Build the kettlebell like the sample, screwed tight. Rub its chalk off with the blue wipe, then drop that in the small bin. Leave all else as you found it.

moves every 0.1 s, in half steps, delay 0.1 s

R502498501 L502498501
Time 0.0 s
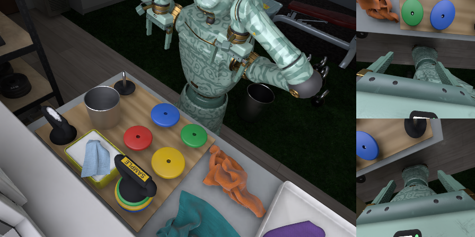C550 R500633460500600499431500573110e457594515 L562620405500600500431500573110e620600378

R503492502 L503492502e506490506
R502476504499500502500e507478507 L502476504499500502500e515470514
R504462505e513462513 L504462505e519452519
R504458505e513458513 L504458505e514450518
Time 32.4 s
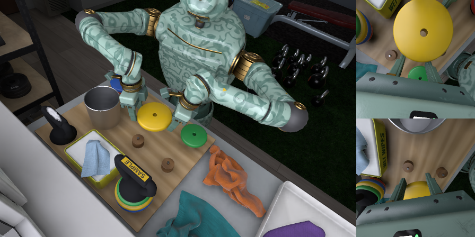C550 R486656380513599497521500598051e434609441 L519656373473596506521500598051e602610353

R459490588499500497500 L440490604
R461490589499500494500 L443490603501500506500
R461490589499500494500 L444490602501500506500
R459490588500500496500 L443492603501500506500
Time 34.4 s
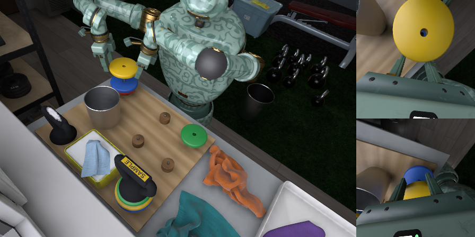C550 R451661442513599498513500599051e416621508 L483662438472596503513500599051e544595381

R507512500 L487504506
R510510499 L489506507
R513512499 L491510506
R513514499 L491512506
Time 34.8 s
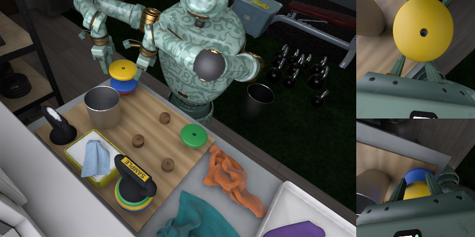C550 R450666442513599498512500599051e416622509 L483666438473596503513500599051e542597381

R511520497 L490516505
R511526497 L490522505501502506500
R512532500 L491530506
R512536500 L491534506
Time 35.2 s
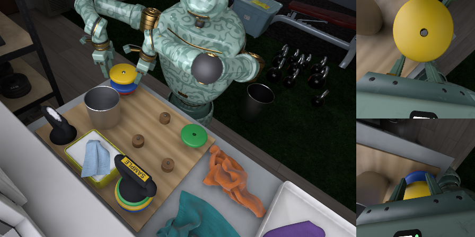C550 R450672442513599498512500599051e416624509 L483672438473596504513500599051e541601380

R512530500 L491528506
R511518497 L490516505
R511504497 L490502505
hold
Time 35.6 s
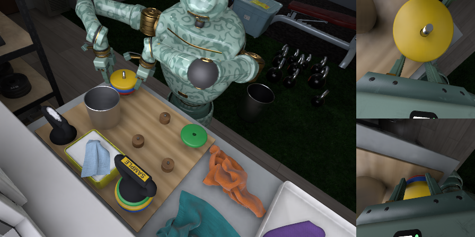C550 R450678442513599498513500599051e416626510 L483678438473596504513500599051e539604380

hold
R502498501 L501496503e501510494
R492496502 L511494502
R487476501 L515474502
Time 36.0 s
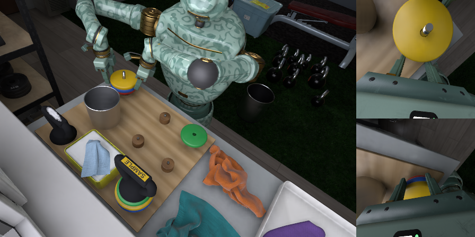C550 R450678442514599498513500599050e416626511 L483678438472596504513500599050e540605379

R490450501 L514450500
R502426497 L515428495
R518416490500502500500e495468474 L520418487500502500500
R544436471500506500500e492464445 L541436464500506500500
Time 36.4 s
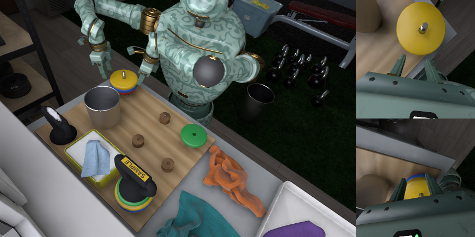C550 R450664441515599497514501599050e416622508 L487664437471595504514500599050e546596378

R568464455503510499500 L564464443500510500500
R582486445503510499500 L574486431500512500500
R584496441500510500500 L578498428500512500500
R585500443498512499500 L581502430499512497500
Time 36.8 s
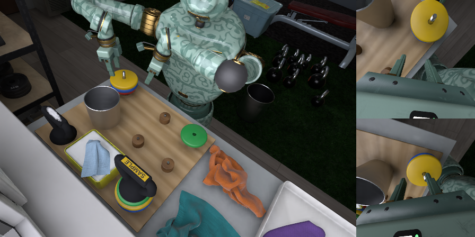C550 R463659431514599498521499598050e415616487 L500659425470595507521500598050e565597364

R587500444498512499500 L581502430499510497500
R587500444498512499500 L579500429500510500500
R586500441498512499500 L579500429500512500500
R585500443500512500500 L579502429499512497500
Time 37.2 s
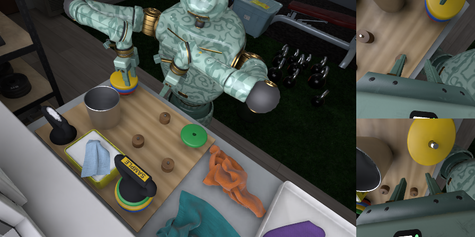C550 R484659417514599496531500595050e420614463 L519659407471595510530500595050e590603355

R586500441500510500500 L578502428499512497500
R586500441498510499500 L578502428498512499500
R586500441498512499500 L578502431498510499500
R585504443497512501500 L577506433500510500500
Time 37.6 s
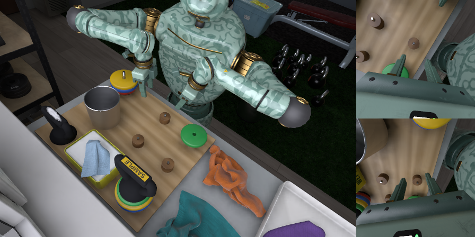C550 R500659406514599495538499593050e433613441 L534660393472595511538500593050e617612355

R583510443497510501500 L576510432500512500500
R580516444498510499500 L572516434498510499500
R576520446498510499500 L568522436498510499500
R570524452498510499500 L565528441499510497500
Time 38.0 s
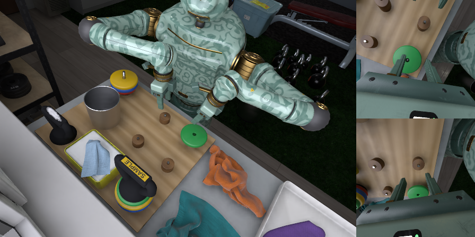C550 R518662393513599494545499589050e449613427 L550662379473595513545500589050e638621363

R565528456498510499500 L559530447498508499500
R551526464 L545526458500506500500
R536520473497504501500 L532518471500504500500
R518510486 L516510486
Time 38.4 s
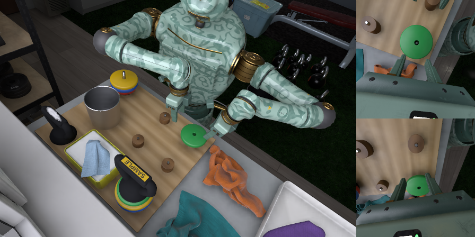C550 R531667384513599493550499587050e460616420 L561668368474595516550500586050e647625370

L505502496
hold
R499500502
hold
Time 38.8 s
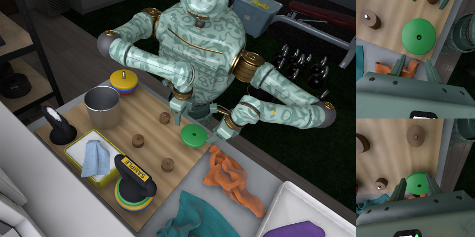C550 R532668383512599492551500586050e461616419 L562669367474595515551500586050e648625370

hold
hold
R499500502
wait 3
R503518499 L499520502
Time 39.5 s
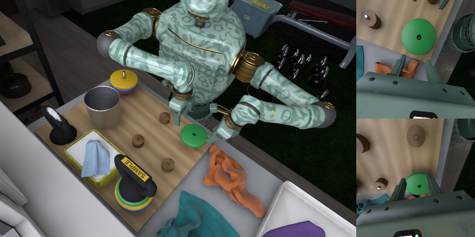C550 R532668383512599492550500586050e461617419 L562669367474595515550500586050e648625370

R504538500 L496540502
R506548499 L496550502
R504546500 L496548502
R502540501 L498542503
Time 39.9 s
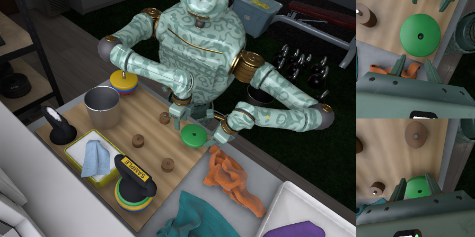C550 R533678383512599493550500586050e461622418 L562679367474595515551500586050e647628370

R502534501 L498534503498500499500
R506524499 L495524504
R509516496 L492516505
R511508493 L487508509
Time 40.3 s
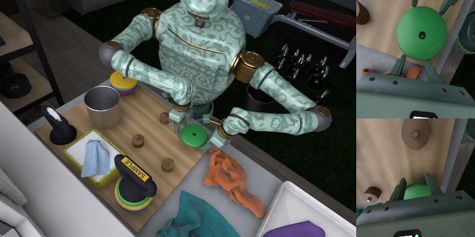C550 R534684382512599493550500586050e463626418 L561685368475596515551500586050e646630369

R514502492 L485502509
R512500496 L487498506
L487498506
hold
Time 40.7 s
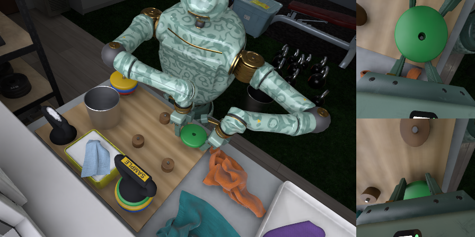C550 R534684382511599494551500586051e464626417 L560686368476596514551500586051e645630368

hold
R512482496 L489480507
R510460495 L489460507
R511430497 L489432510
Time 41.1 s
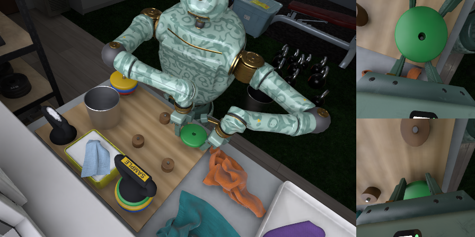C550 R534680382510599494551500586051e464623417 L560681368477596514551500586051e645629368

R511412502 L488414511
R504402505 L482404517
R491404511497496493500 L470406526502496504500e477460483
R466424528497492493500 L448428545502492504500e456458472
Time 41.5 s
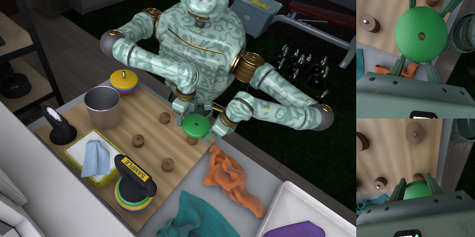C550 R532663383510599493550500586051e463612420 L558664370477596514550500587051e642622366

R444452545499490494500 L426454565501490506500
R431474554499488494500 L416476575501490506500
R427486556499488494500 L412488577502490504500
R429490557498488496500e419512558 L414492578502490504500
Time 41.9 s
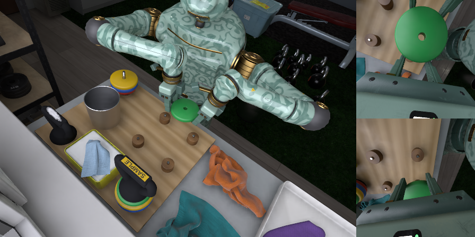C550 R516658395511599495544500590051e446609430 L542659383476596512543500590051e625615358

R429490557496488495500 L414492578501490506500
R429492557498488496500 L414492578501490506500
R427492556499488494500 L412494577502490504500
R427492556499488494500 L413492575501490506500
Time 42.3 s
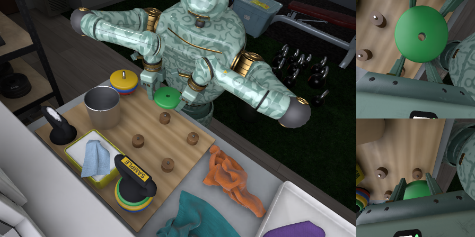C550 R499658408512599495536500593051e430611446 L526659398475596509535500594051e600607354

R427492556498488496500 L413492575501490506500
R427492556498490496500 L413492575501492506500
R427494556499490497500 L414492574501492506500
R427494556499490497500 L414490574501490506500
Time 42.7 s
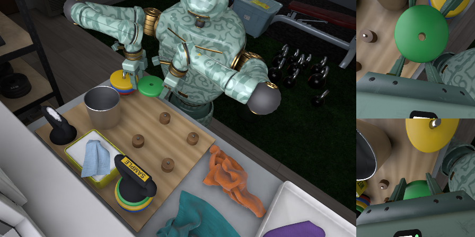C550 R481658420513599497527500596051e419613467 L508659413474596507527500596051e575599359

R427492556499490497500 L413490575501490506500
R426492558499490497500 L413490575500492507500
R429494557498490496500 L414492574500492507500
R431494554498492496500 L416492570501492506500
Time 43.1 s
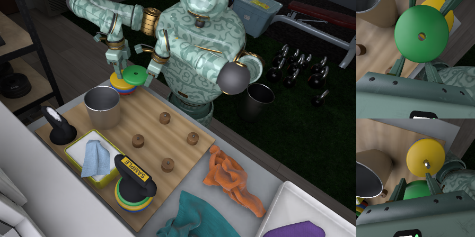C550 R463658433514599497518500598051e415616491 L491659428473596505519500598051e554595372

R438496551499492497500 L422492564501492506500
R459506536 L443502547501494506500
R480514521499498497500 L466512528
R497510508 L482506514
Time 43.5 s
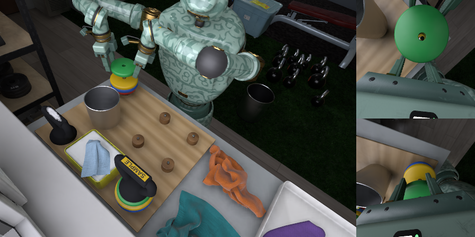C550 R452660441514599498513500599051e416620506 L480662438473596504513500599051e543595382

L489496507
hold
hold
hold
R513500501 L495496504
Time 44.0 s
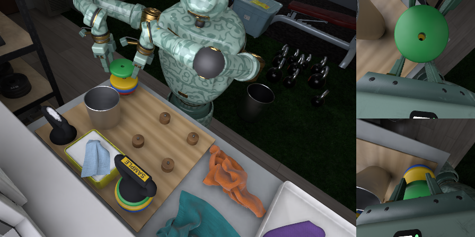C550 R452661442514599498513500599051e416620507 L480662438473596504513499599051e542596383

R516506501 L497500505
R516510501 L494504506
R512510500499502497500 L492506505
R512510500 L490508505
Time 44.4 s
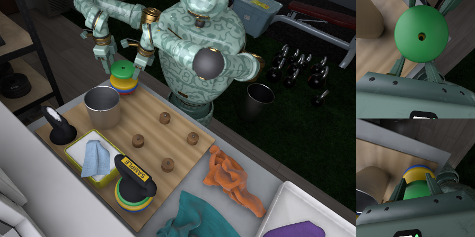C550 R452664442513599498513500599051e416621507 L481665439473596504513500599051e542597382

R512512500 L491508504
R512514500 L491510504
R512518500 L491514504
R512520500 L491516504
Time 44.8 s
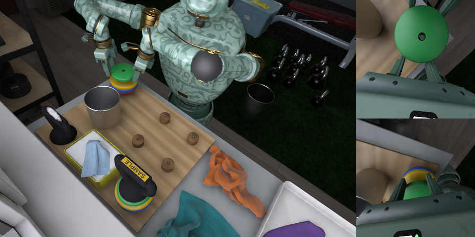C550 R452668442513599498513500599051e416623508 L481669439473596504514499599051e541599382

R512520500 L491518504
R510518499 L491514504
R510514499 L491510504
R510504499 L491504504
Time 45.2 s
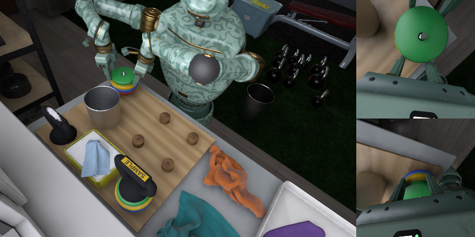C550 R453673442513599498513501599051e416624508 L481673439472596504513500599052e540601382

hold
hold
R497498501 L503500502
R487490501 L513494501501502503500
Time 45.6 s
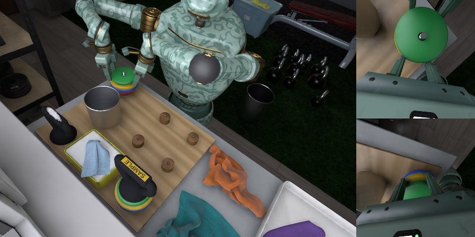C550 R452673442514599498513500599050e416624508 L481673439471596504514500599050e540601382

R487464501 L516466501
R492440497500502500500 L510432499502500501503
R487436475501506503500 L514414490501506503500
R478444448501510503503 L520408479500512504505
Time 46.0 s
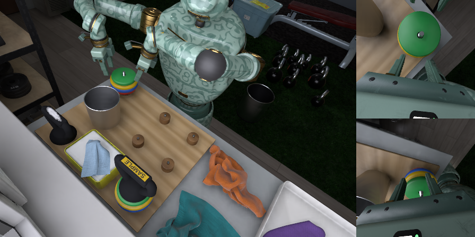C550 R448661438514599498517500599050e416621506 L484659437469595505517500599058e546594380

R469464424501516503500e493472432 L527416468501516506500
R463480408501518506500e495474421 L534424460502518508506
R457490402500520507500e500478417 L536430457504520509500
R457490402500520507503 L535430458504520509505
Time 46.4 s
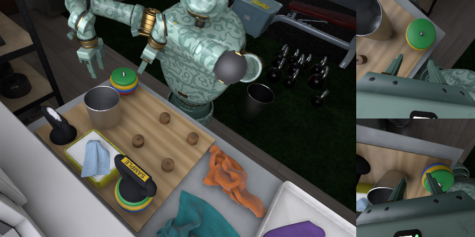C550 R440657418510599497530500595056e414616490 L491642428464593512530500595069e559591371

R457490402500520507500 L537430459502520508500
R457492402500520507500 L537428459502520508505
R457492400501520506500 L537430459504520509500
R455490401501520506504 L535432458505520508505
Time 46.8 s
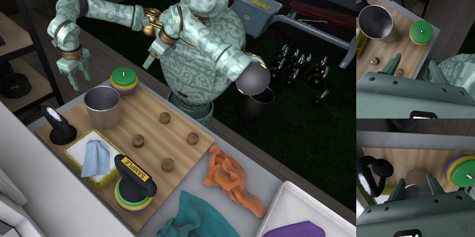C550 R431655400507600498542499591056e418612471 L498628420460590518542500591074e574592363

R457490402500520507500 L537434459505520508500
R458492405500518507500 L536440461505520508505
R462494410500518507500 L535456463505518508500
R464498418500516507500 L531472465503516507500
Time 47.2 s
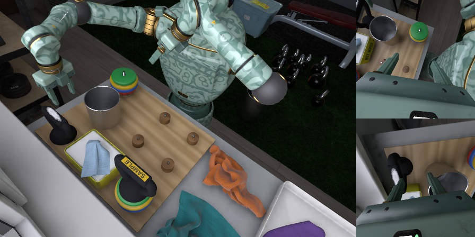C550 R421653377502600499556499583060e427609450 L507616410458586528557500583084e585595359

R470498434501512506500 L524484473502514504500
R478498456500510504503 L515494483503510502500
R488500478 L509498494
L503498499500500500503
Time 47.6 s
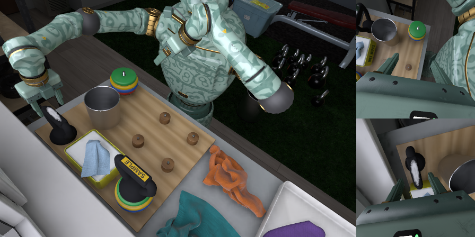C550 R417653369501600500561500579063e438609437 L510614406459585532561500579084e589599357

hold
hold
hold
hold
hold
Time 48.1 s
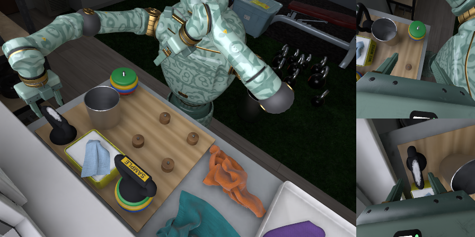C550 R417654369500600500561500579063e438609437 L510614406459585532561500579087e589599357

hold
hold
R502498501
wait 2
R502516504
R504536505500498500495
R502548504
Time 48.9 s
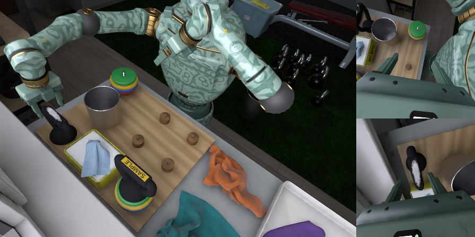C550 R418657369500600500560500580058e436611438 L510614406459585532561500579087e589599357

R502548504502500501493
R502544504 L502500501
R501542503500500500495
R499536502
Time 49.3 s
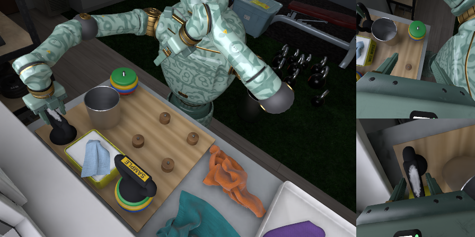C550 R418668370500600501560500580046e433616440 L510614406459585532561500579087e589599357

R500530500
R502516501
hold
hold
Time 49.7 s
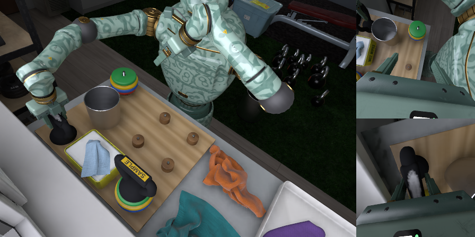C550 R418672370500600500560500580046e433619440 L510614406459585532561500579087e589599357

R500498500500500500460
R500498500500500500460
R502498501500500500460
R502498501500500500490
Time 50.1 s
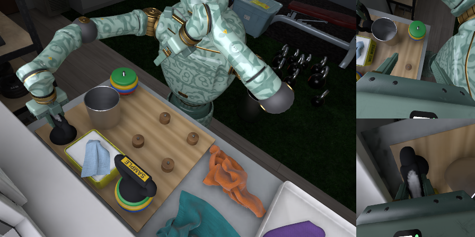C550 R418672370500600500560500580031e433619440 L510614406459585532561500579087e589599357

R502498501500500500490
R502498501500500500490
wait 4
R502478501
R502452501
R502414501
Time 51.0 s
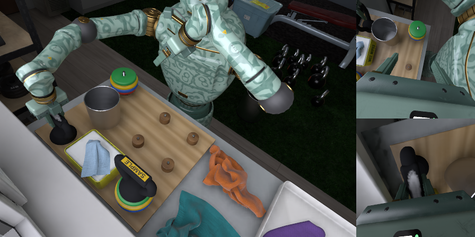C550 R417670369500600501560499580031e433617440 L509615406459585532561499579087e589599357

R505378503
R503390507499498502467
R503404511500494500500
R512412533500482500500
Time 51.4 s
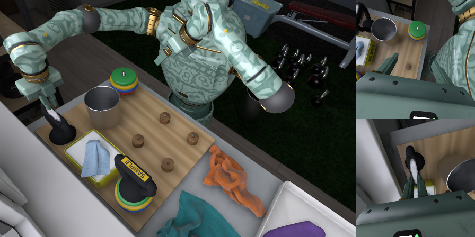C550 R418646371500600500558500581000e438604439 L510615406459585532561500579087e589599357

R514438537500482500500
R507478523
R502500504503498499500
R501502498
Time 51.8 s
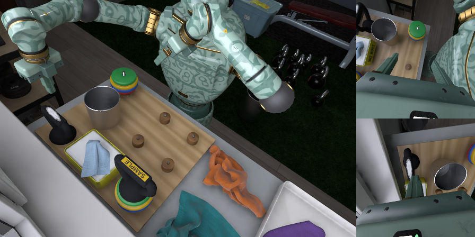C550 R420638375500600500552500586000e436599444 L510614406459585532561500579087e589599357

hold
hold
R498518496500504500517
R493540489500506500540
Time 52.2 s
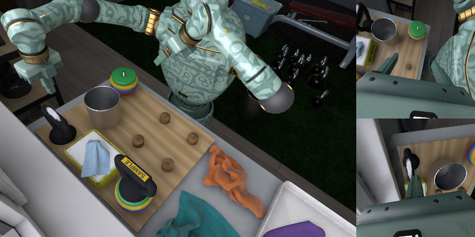C550 R420640375500600501552499585000e436600443 L510614406459585532561500579087e589599357

R492558483500508500540
R490566482498510499532
R492568483497510501500
R491566487499510502495
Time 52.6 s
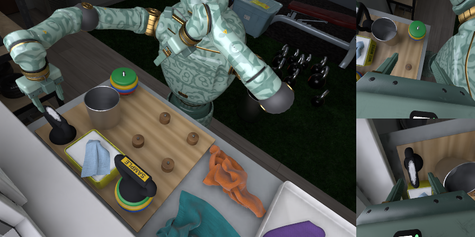C550 R418656371500600500559500581062e435608440 L510614406459585532561500579087e589599357

R495558492
R499548497500502500493
R502542501
R501540503498500499494
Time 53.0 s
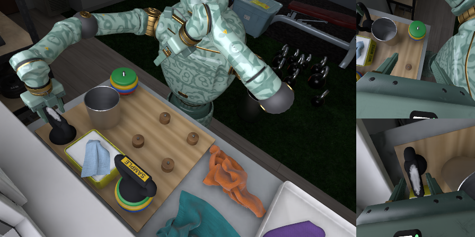C550 R417667370500600500560500580045e434615440 L510614406459585532561500579087e589599357

R500538500
R500530500
R502516501
hold
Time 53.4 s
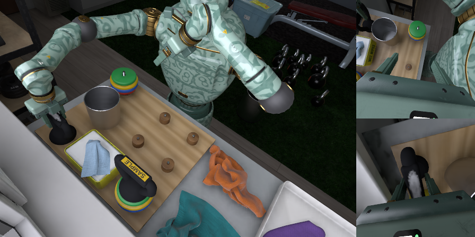C550 R417672370500600500560500580046e432618440 L510614406459585532561500579087e589599357

hold
R499498502500500500460
R499498502500500500460
R502498501500500500469
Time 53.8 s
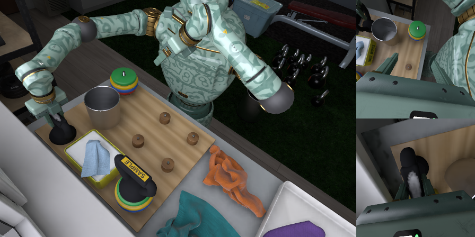C550 R417672370500600500560500580031e432618441 L510614406459585532561500579087e589599357

hold
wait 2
R501478503
R501452503
R502414501
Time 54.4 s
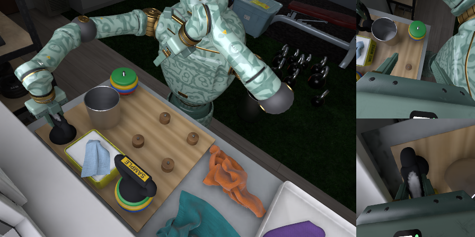C550 R416670370501600501560499580031e433617440 L509615406459585532561499579087e589599357

R506386501
R507366504497498501500
R508366510497494501500
R517380534496482502500
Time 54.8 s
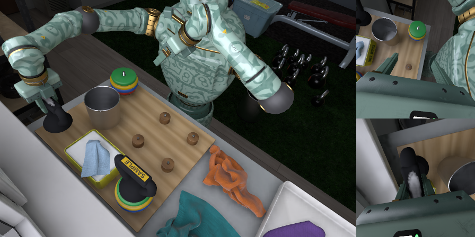C550 R417647371501600501558499581031e438604439 L509614406459585532561500579087e589599357

R526402561497468501500
R533430587498456499500
R539458600498450499500
R544476607498446499500e448492606
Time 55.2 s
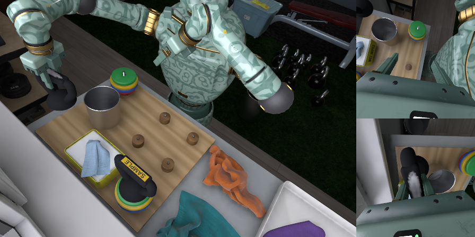C550 R423634387499600500531500595031e429595457 L509614406459585532561500579087e589599357

R544480610499442497500e456504600
R544482610501442498500e467506598
R545484609501444498500e477506594
R545484609501444498500e484504594
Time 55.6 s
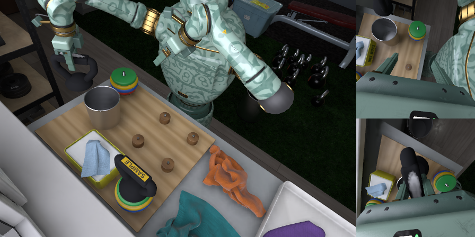C550 R433634411499600500488500599031e421597479 L509615406459585532561500579087e589599357

R545486609499444497500e489508590
R543486605498446499500e493512587
R539490595501450498500e496516575
R528502565501466498500e497518550
